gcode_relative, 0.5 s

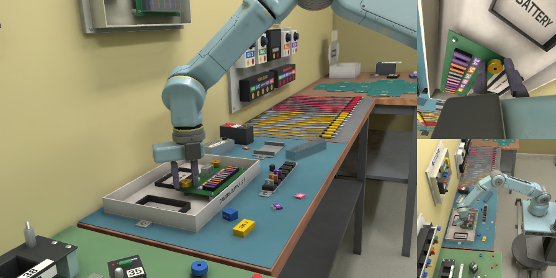R 644 190 33, 0 0 -100, 76 65 0, 29. Base. Camera 230 855 342, 47 -84 -27, -88 -47 -6

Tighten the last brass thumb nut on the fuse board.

G91 G1 X10.2 Y-1.9 Z0.1 A-0.3 B-0.1 C45.1 S19.5
